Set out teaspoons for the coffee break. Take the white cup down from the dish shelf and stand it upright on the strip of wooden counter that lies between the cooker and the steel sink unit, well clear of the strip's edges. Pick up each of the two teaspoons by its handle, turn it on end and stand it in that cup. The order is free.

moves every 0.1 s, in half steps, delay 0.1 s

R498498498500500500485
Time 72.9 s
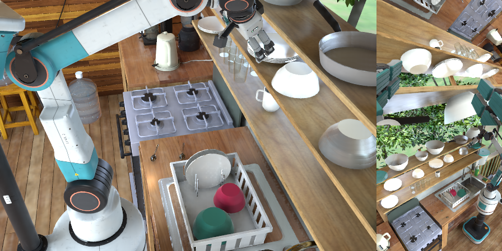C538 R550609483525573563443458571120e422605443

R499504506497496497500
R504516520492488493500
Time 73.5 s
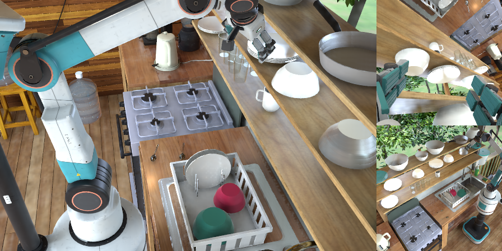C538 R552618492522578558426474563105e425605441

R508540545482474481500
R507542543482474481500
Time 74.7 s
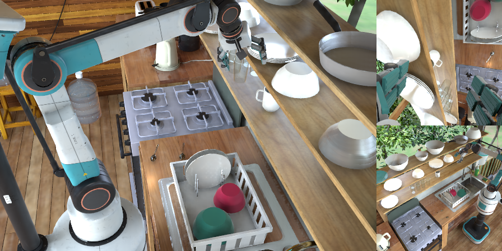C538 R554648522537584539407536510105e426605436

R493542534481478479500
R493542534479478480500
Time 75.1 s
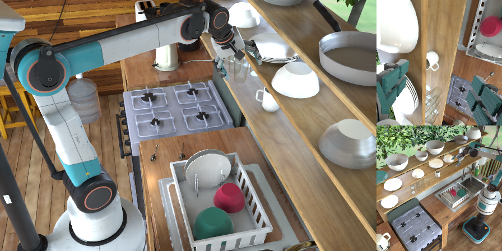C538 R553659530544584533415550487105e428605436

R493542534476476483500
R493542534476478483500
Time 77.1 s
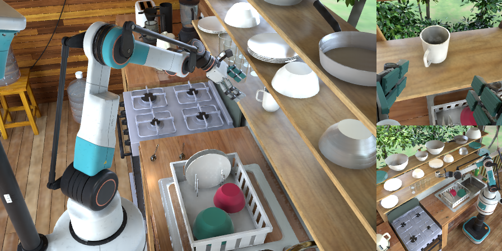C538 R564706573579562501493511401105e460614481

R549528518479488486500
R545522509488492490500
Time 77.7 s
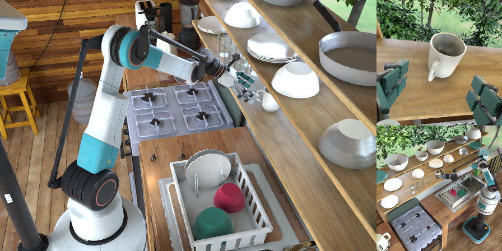C538 R574712576583556500500500400105e466619488

hold
hold
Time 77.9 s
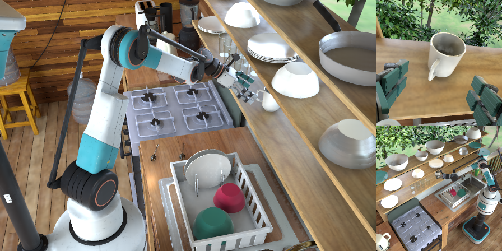C538 R573712576583556500500500400105e466619489

R499496496
R496494493
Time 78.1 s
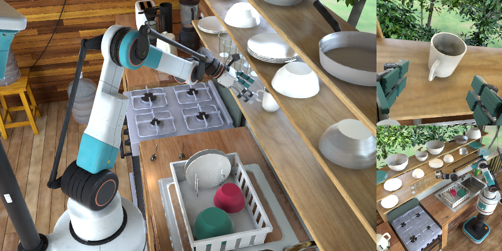C538 R574712576583556500500500400105e466619489

hold
hold
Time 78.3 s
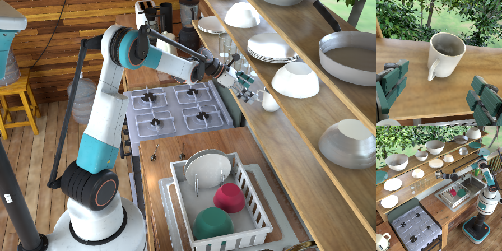C538 R573712576583556500500500400105e466619488

hold
R520502496500502500500
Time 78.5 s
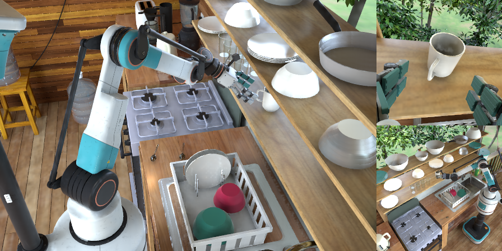C538 R573712576583556500500500400105e466619488

R543508491500506500500
R563516488500506500500
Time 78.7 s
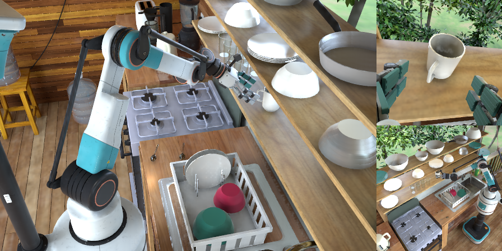C538 R578713575583556498498500400105e468621490

R572520491500504500500
R566518492
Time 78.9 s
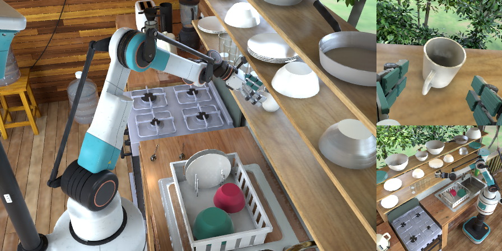C538 R587716575583556497496500400105e473624492

R552514493
R533508493
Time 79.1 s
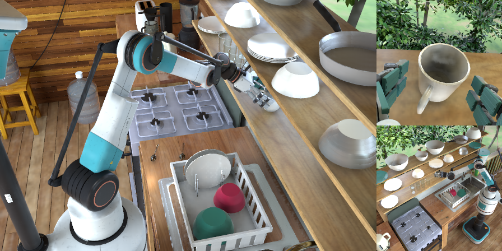C538 R593718574583556496496500400105e476627494

R519504494
R507500496
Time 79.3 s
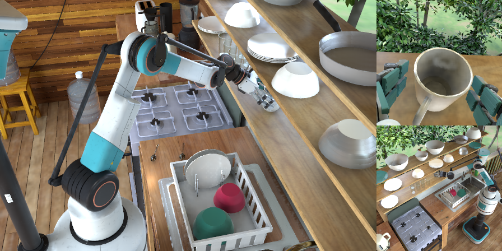C538 R595719574583556497496500400105e478628494

hold
hold
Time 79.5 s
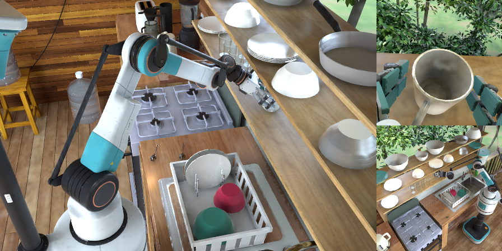C538 R596719574583556497496500400105e478628494

R499496496500500500460
R499496496500500500460
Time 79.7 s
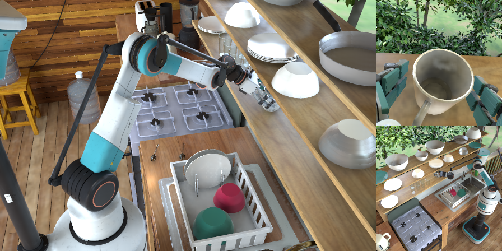C538 R596719574583556497496500400104e478628494

R497496497502500500460
R497496497502500500470
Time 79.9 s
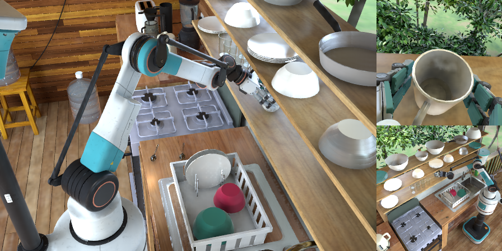C538 R596719574583556497496500400069e478628494

hold
hold
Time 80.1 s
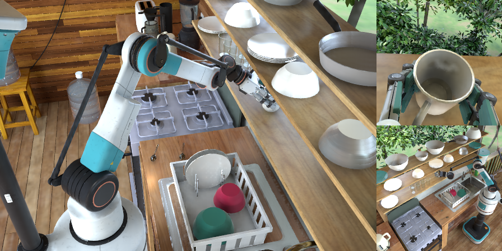C538 R596719574583556497496500400069e478628494

R499488496
R497474497500500500490
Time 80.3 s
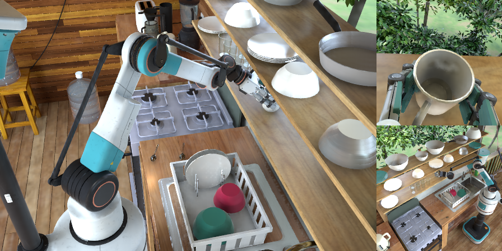C538 R596718574583556497496500400069e478628494

R497472497
R495482497
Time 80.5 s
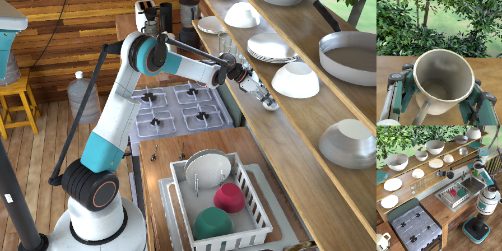C538 R596715574583556497496500400068e477627493

R497492497500500498500
hold
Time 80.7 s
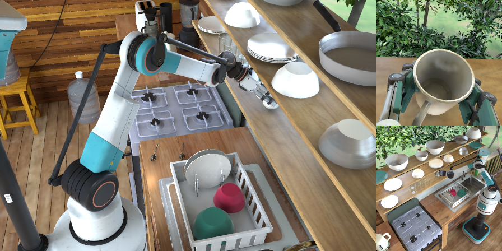C538 R596715574583556497496500400068e477626493

hold
R485494497
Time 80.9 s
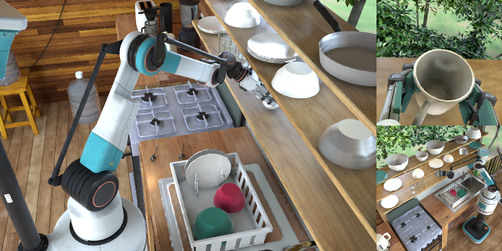C538 R596715574583556497496500400068e477626493

R471490496
R444486498500498500500
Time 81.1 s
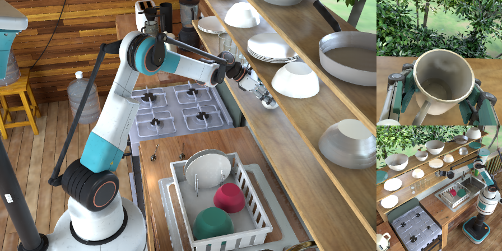C538 R593715574583556497496500400068e476625492

R422484500500494500500
R407482506500492500500
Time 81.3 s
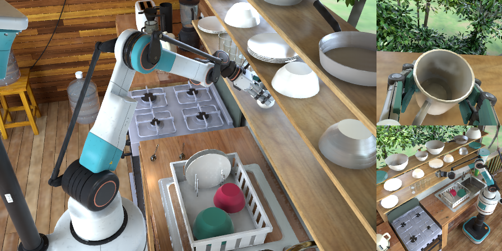C538 R585713574583556499498500400068e471622490

R403482513500492500500
R402484519500492500500
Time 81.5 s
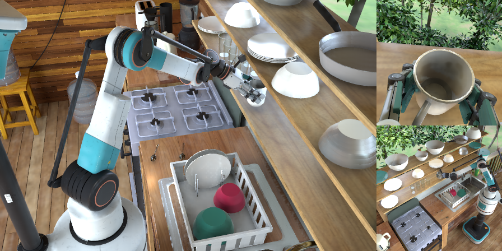C538 R574712576583556501502500400068e466619488

R401488523500492500500
R404500527500492502500
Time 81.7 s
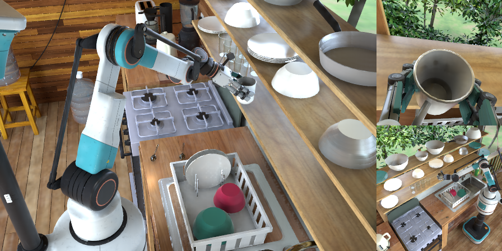C538 R563711578583555504505500400068e461617486

R409516532500490502500
R423540539500490500500
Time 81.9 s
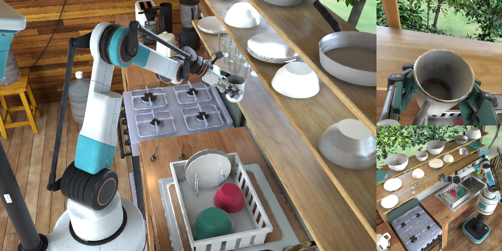C538 R553713582583556507508500400068e458616487

R440560544500490500500
R457574546500492502500
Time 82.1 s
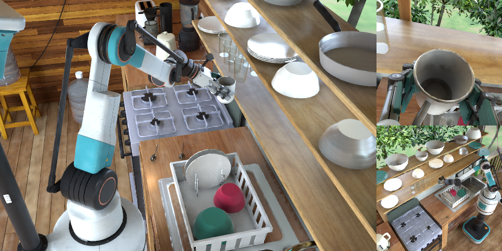C538 R546719587583555510512500401068e457619492

R469582544500492502500
R476586542500492502500
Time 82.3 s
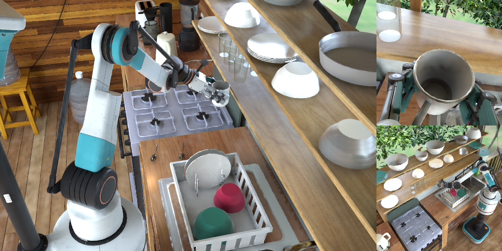C538 R543729592582555512515500401068e458623499

R478584542500492502500
R482584541500494502500
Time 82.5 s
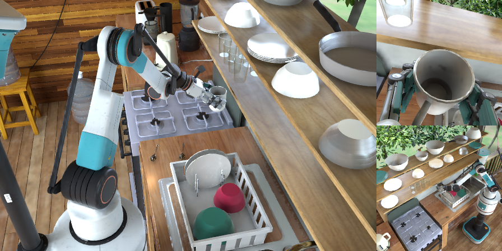C538 R540739597582556515518500402068e460629506

R484586540500494500500
R486588540500492500500
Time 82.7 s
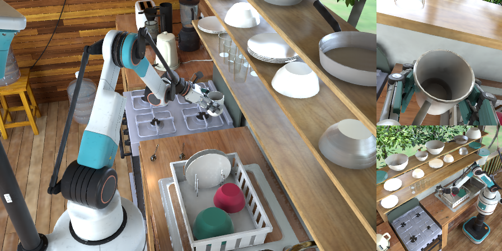C538 R539749602582555517520500402068e461636514

R488588539500492502500
R490586539500494502500
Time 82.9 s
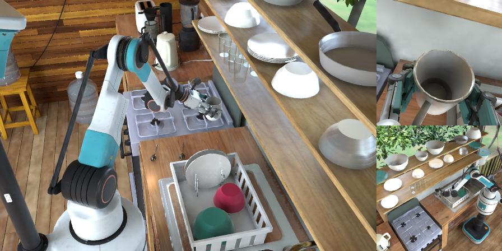C538 R538760607581555519523500403068e462644520

R488586539500494502500
R488588537500494502500
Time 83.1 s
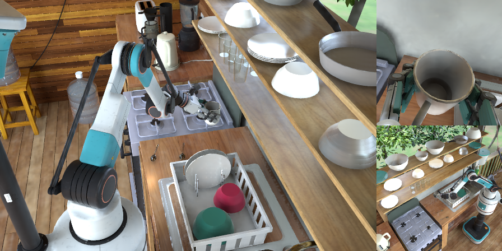C538 R537770612581556521525500403068e463652526

R488586537500494500500
R490584537500492500500
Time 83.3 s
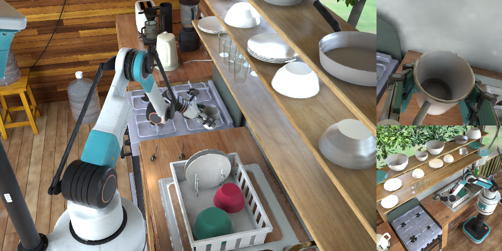C538 R536780616580555523527500404068e464661531

R491576535500492502500
R493556524
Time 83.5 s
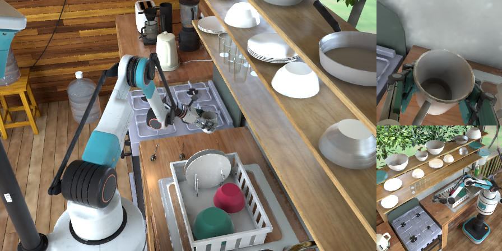C538 R535790621579556525530500405068e464669535

R493534514500498500500
R495514505500498500500
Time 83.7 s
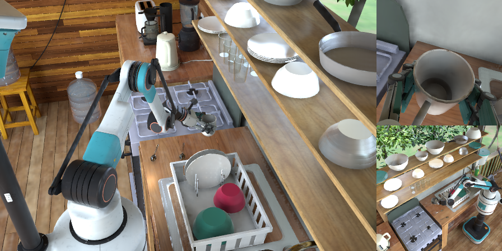C538 R534794623579556525531500405068e464674537

hold
hold
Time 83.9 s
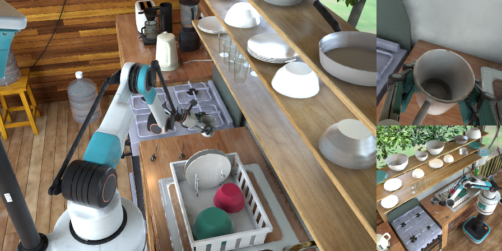C538 R534795623579556526531500405068e464675537

hold
R498496498
R498506498e500516502
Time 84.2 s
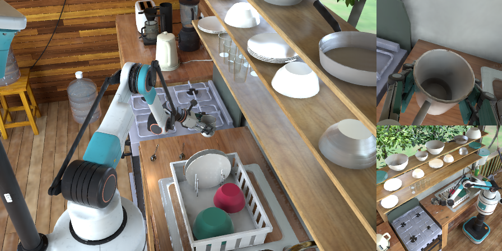C538 R534795623579556526531500405068e464675537

R497520497e500530502
R499534496e500544502
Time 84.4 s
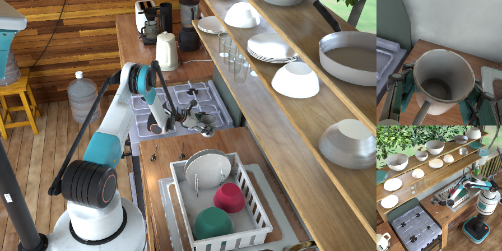C538 R534797623579556526531500405068e464677537

R500544498e499554504
R498550498e501558504
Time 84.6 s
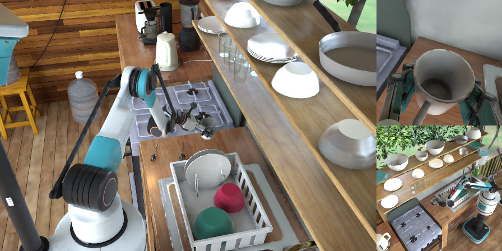C538 R534802623579556526531500405068e465683537

R497544497e499552504
R497536497e500544502
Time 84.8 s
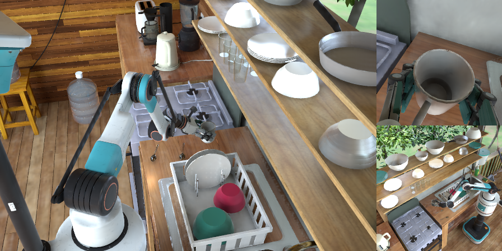C538 R534808623579556526531500405068e464688538

R497528497e500538502
R500522498e500534498
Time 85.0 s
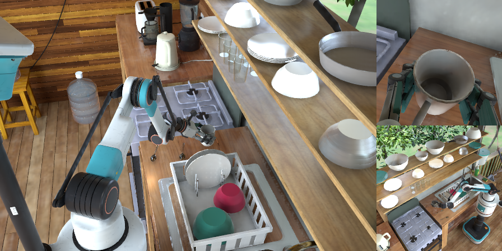C538 R534812623579556526531500405068e464692538

R500512498e500524498
Re498512498
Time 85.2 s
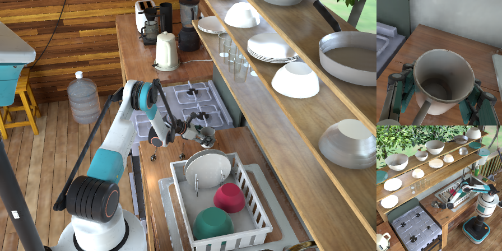C538 R534815623579556526531500405068e465695537

R497494497
hold
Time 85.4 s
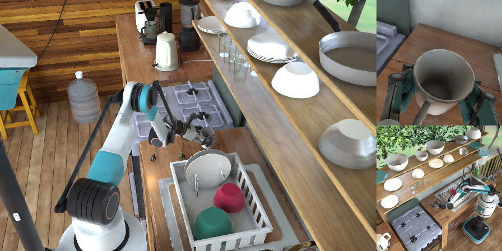C538 R534815623579556526531500405068e464695537

hold
hold
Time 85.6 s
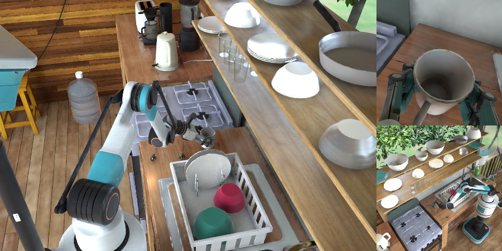C538 R534815623579556526531500405068e464694537

R498500498
R498504498
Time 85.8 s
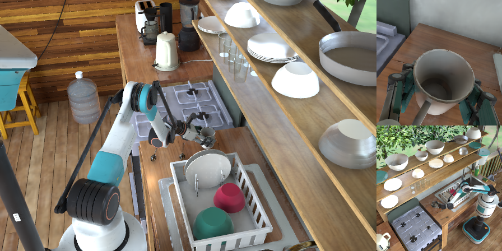C538 R534815623579556526531500405068e464695537

R497506497
R499508496
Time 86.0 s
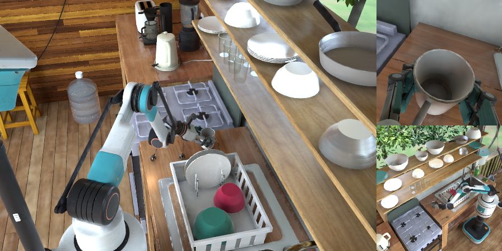C538 R534816623579556526531500405068e464696538

R499508496
R500506498
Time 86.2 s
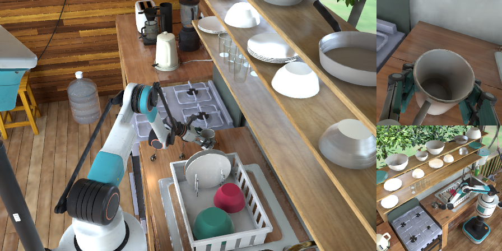C538 R534818623579556526531500405068e465697538

R498506498
R498506498
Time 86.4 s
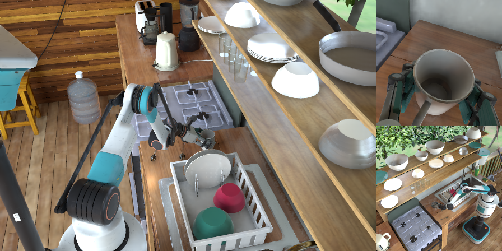C538 R534819623579556526531500405068e465698538

R498506498
R500496498
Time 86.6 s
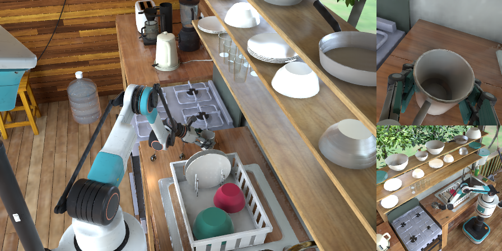C538 R534819623579556526531500405068e465698538

hold
hold
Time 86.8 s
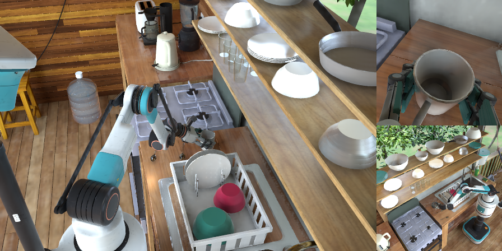C538 R534819623579556526531500405068e465698538

R497496497
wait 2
R498496498500500500533
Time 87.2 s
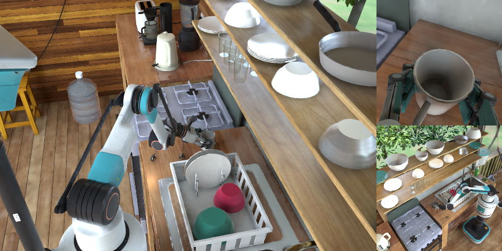C538 R534819623579556526531500405068e465698538

hold
hold
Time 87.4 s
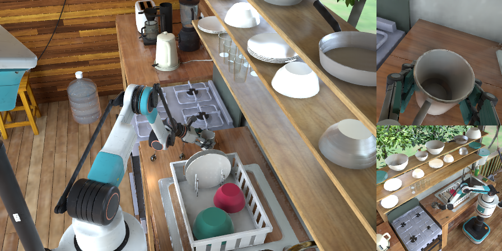C538 R534819623579556526531500405087e465698538

hold
hold
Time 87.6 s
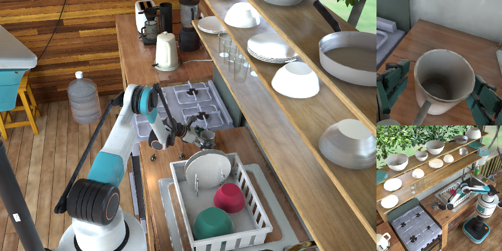C538 R534819623579556526531500405102e465698538

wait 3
R486488493
R471478488
